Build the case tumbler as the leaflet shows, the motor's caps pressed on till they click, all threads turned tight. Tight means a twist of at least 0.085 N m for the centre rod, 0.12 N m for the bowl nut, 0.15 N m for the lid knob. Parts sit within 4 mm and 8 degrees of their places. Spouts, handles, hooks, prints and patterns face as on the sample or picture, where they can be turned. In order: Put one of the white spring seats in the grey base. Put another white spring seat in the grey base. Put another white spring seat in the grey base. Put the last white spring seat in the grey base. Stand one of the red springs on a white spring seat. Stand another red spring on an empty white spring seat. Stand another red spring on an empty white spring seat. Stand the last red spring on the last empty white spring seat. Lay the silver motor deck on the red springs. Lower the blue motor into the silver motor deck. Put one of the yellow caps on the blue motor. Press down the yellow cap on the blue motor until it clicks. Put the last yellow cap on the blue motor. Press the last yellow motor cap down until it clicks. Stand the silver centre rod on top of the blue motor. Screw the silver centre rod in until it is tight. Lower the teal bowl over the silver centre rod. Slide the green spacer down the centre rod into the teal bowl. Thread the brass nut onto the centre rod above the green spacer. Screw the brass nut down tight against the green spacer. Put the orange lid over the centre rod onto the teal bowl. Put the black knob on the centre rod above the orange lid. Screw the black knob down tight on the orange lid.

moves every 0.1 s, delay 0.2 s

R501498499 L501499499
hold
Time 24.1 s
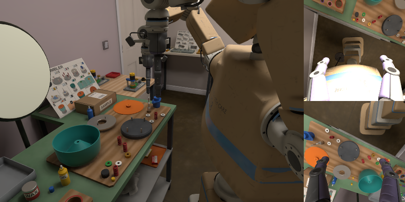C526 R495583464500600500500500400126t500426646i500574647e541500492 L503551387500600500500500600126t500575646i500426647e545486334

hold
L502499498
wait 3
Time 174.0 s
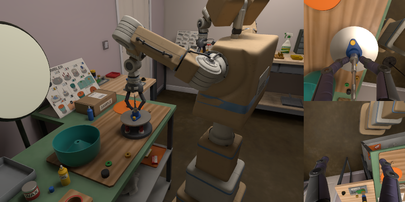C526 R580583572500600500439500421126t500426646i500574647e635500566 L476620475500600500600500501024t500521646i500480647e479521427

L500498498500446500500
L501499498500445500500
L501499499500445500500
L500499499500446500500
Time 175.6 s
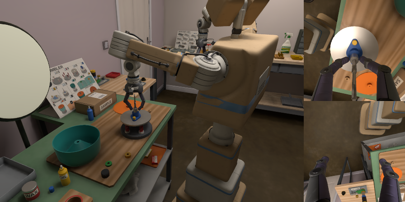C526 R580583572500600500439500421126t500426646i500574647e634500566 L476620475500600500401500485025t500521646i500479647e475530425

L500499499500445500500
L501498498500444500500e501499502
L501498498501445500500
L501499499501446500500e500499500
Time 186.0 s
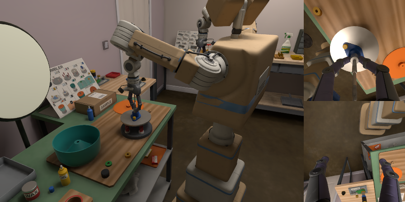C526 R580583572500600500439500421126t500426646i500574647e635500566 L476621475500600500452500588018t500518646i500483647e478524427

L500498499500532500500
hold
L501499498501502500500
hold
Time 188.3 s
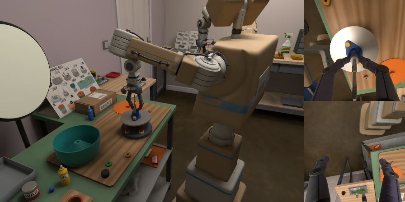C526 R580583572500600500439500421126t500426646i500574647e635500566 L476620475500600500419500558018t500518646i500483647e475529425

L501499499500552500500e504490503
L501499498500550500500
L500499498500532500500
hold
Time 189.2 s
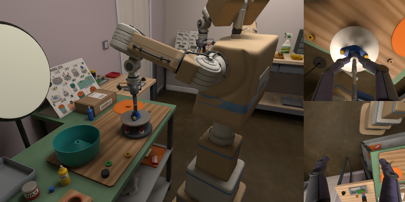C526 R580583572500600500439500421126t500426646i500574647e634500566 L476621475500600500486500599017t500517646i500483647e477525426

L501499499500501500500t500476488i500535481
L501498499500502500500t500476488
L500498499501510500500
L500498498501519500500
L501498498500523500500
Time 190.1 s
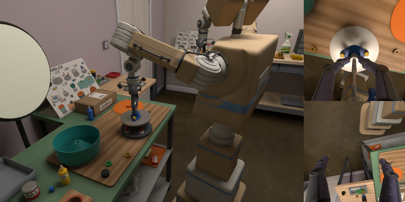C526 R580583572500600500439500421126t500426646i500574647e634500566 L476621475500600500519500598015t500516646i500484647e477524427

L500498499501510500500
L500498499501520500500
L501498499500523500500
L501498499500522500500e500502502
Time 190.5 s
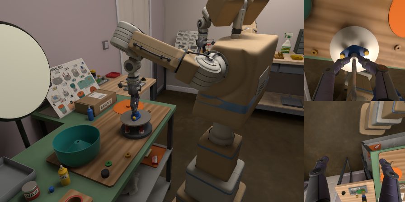C526 R580583572500600500439500421126t500426646i500574647e635500566 L476621475500600500530500595015t500516646i500484647e478523427

L501498499500514500500
hold
hold
L500498498501509500500
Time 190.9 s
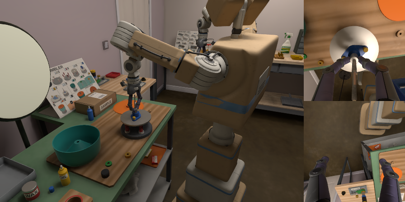C526 R580583572500600500439500421126t500426646i500574647e634500566 L476621475500600500553500585015t500516646i500484647e478524427

L500498498501517500500
L500498499500512501500
L500499499500505501500
hold
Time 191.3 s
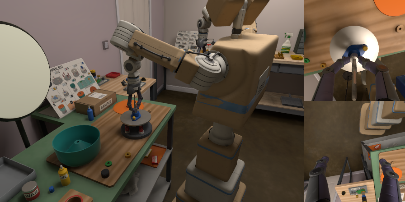C526 R580583572500600500439500421126t500426646i500574647e634500566 L476621475500600500564500577015t500516646i500484647e478523427

hold
Lt500488495i500519492
Lt500499500i500501500
Lt500502500i500498500
Lt500504500i500496500
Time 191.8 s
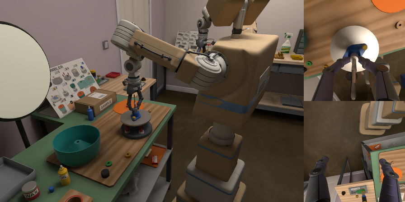C526 R580583572500600500439500421126t500426646i500574647e634500566 L476621475500600500566500575016t500516646i500484647e478523427

L500499499t500506499i500494499
Lt500506500
Lt500503500
Li500499500
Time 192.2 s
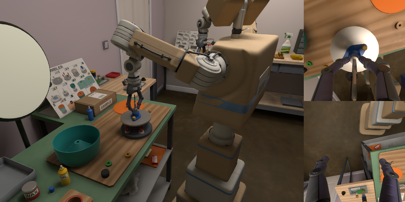C526 R580583572500600500439500421126t500426646i500574647e634500566 L476621475500600500566500575026t500522646i500479647e478523427

L501497499
L501490499
L500481499500501499500t500506500i500493500
L500465498t500518500i500481500
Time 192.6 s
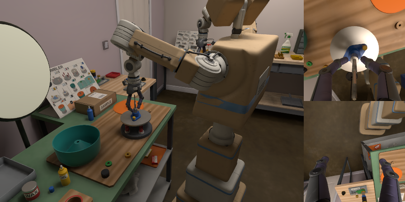C526 R580583572500600500439500421126t500426646i500574647e634500566 L476620475500600500566500575030t500524646i500477646e478522427

L500454497500500500500t500529500i500470500
L497452495500498501500t500537500i500463500
L493457493500497501500t500531500i500468500
L488471489501496501500t500518499
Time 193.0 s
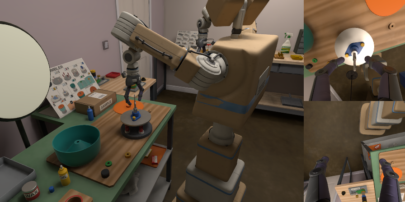C526 R580583572500600500439500421126t500426646i500574647e634500566 L476604475500600501566500575072t500545647i500456647e482512422

L484485486502495502500t500508499
L482495485502494502500
L483500485501494502500
L483504485501494503500
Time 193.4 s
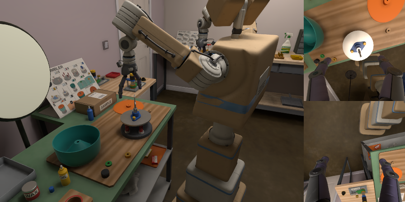C526 R580583572500600500439500421126t500426646i500574647e634500566 L470594470497600503561499579123t500570646i500430647e482509415

L483506485502494503500
L484507485502494503500
L483508484501494503500
L483508485501494503500
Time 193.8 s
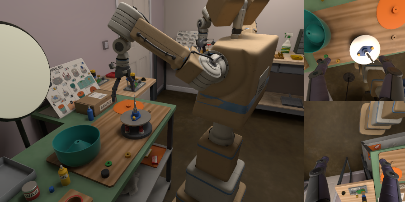C526 R580583572500600500439500421126t500426646i500574647e634500566 L462596464494600505554499584125t500571646i500430647e479511409

L483509486502494503500
L483509485502494503500e493512489
L483509485501494503500e493513490
L483510485501494503500
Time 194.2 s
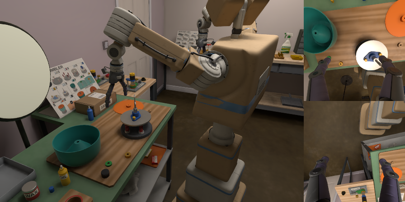C526 R580583572500600500439500421126t500426646i500574647e634500566 L454600459489599506546499589125t500571646i500430647e477515404

L484510485501494503500
L484509485501494503500
L483509486501494504500
L484509486501494504500e495514492
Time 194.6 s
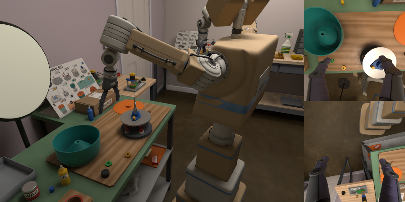C526 R580583572500600500439500421126t500426646i500574647e634500566 L446605452485599506537500593125t500571646i500430647e475519399

L484509486501494503500e495515491
L483509485501494503500
L483510485501494503500
L484509486501494504500
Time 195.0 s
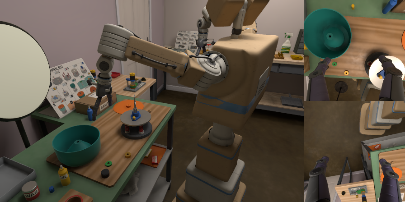C526 R580583572500600500439500421126t500426646i500574647e634500566 L438610446480598506529500596125t500571646i500430647e473525395

L484509486501494504500e496514494
L484509487501494503500e496515495
L483509486500494503500e497512498
L483509486500494504500e498509499
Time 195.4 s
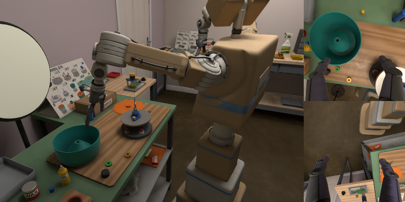C526 R580583572500600500439500421126t500426646i500574647e634499566 L430614440475597505520500598125t500571646i500430647e472530391

L484509486501494504500e498510497
L484509486501494504500e498512496
L484509486500494503500e498513498
L483509486500494503500e498513499
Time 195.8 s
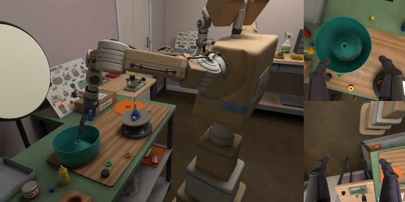C526 R580583572500600500439500421126t500426646i500574647e634500566 L422619435470595504511500599125t500571646i500430647e471534389

L484509486500495503500e498513499
L488506490500496503500
L492504493500497503500
L497501496500498502500
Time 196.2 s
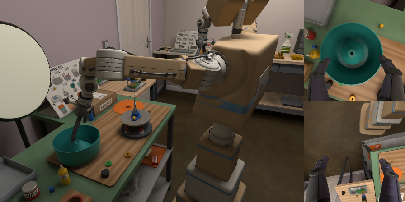C526 R580583572500600500439500421126t500426646i500574647e634499566 L415624428466594501503500600125t500571646i500430647e470539389

L500499498
hold
hold
hold
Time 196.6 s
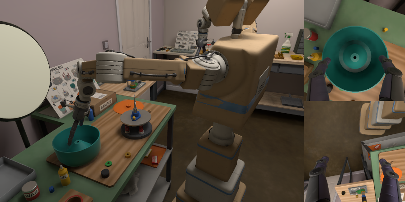C526 R580583572500600500439500421126t500426646i500574647e634499566 L413625427464593500500500600125t500571646i500430647e470540388

hold
L502498501
hold
hold
L502498500
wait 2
L501506499
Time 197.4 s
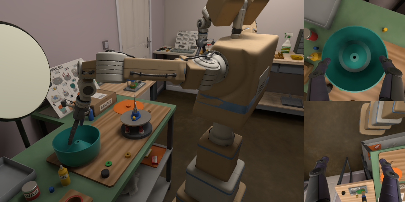C526 R580583572500600500439500421126t500426646i500574647e634499566 L413624428464593500500500600125t500571646i500430647e470540389

L501515499
L501523500
L502529500
L502531500
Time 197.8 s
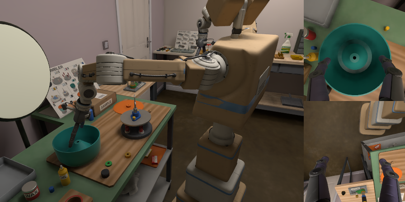C526 R580583572500600500439500421126t500426646i500574647e634499566 L413631428464593500500500600125t500571646i500430647e470543390

L502531500
L501528499
L501524499
L502516500
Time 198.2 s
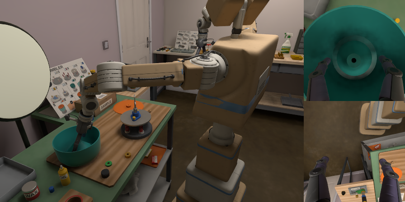C526 R580583572500600500439500421126t500426646i500574647e634499566 L413645428464593500500500600125t500571646i500430647e469550393

L502509500
L502503499
hold
L501498500
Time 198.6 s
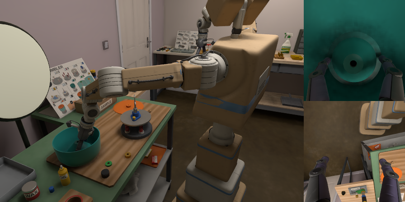C526 R580583572500600500439500421126t500426646i500574647e634499566 L413650428464593500500500600125t500571646i500430647e469553394

Lt500493500i500505500
Lt500487500i500512500
Lt500488500
Lt500492500i500511500
Lt500499502i500509502
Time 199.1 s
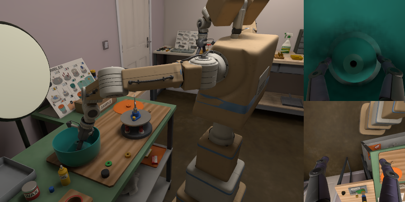C526 R580583572500600500439500421126t500426646i500574647e634499566 L413650428464593500500500600109t500563646i500437647e469554394

Lt500484504i500531503
Lt500469502i500550497
Lt500464500i500554494
L501498500t500462498i500555492
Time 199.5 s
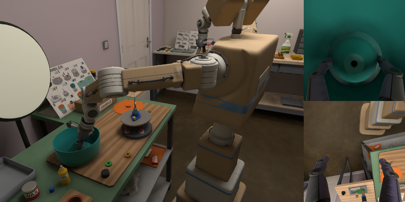C526 R580583572500600500439500421126t500426646i500574647e634499566 L413650428464593500500500600105t500562647i500440647e469553394

L503491501t500462498
L505483502
L513471509500501500500i500556492
L522461515500503500500
L528457520500504500500
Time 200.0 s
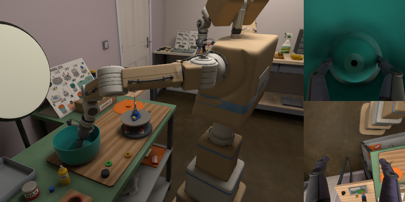C526 R580583572500600500439500421126t500426646i500574647e634499566 L414646428464593500500500600105t500561647i500440647e469550392

L530458521500503500500
L531459522500503500500
L531458522499504500500e501477511
L530459522499504499500e502475514
